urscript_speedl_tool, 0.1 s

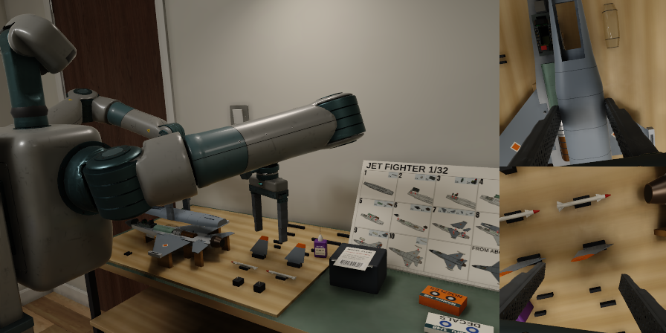R 34 432 1114, 0 100 1, -57 -1 83, 107. L -258 401 1256, 0 100 0, 57 0 82, 64. Base. Camera 1315, -1 20 98, 100 6 0

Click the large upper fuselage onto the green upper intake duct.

speedl(in_tool([0.000, 0.000, 0.000, 0.00, 0.00, 0.00]), a=5) # right
rq_move(42) # right
speedl(in_tool([-0.002, -0.091, 0.002, 0.02, 0.10, -0.01]), a=5) # left
rq_move(140) # left
set_base([0.000, 0.000, 0.00])
